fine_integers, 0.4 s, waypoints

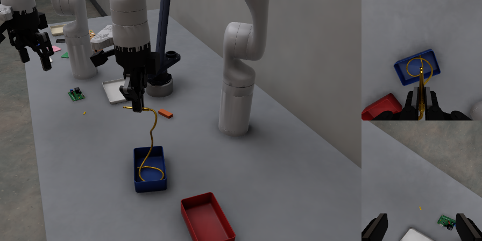R 374 -129 1036, 0 0 -100, 0 -100 0, 85. L 358 210 1018, 0 0 -100, -94 -34 0, 7. Camera 845 650 1430, -68 -45 -59, -55 84 -1
37446,-12877,103596,-31412,-11,-6,8527,35797,21042,101836,25658,-18084,-45,734

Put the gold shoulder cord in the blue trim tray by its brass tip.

37446,-12879,103598,-31416,-12,-1,8532,35584,22254,95293,21171,-23204,56,47
